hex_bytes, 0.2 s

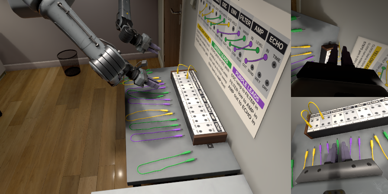R 23 653 904, 80 59 8, 9 0 -100, 16. L 39 564 1127, 79 58 20, 56 -82 15, 16. Base. Camera 729, -3 63 78, 100 5 0

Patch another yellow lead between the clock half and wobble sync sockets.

800800800800800800D3C84C78274F8097F9BC6D42800800800
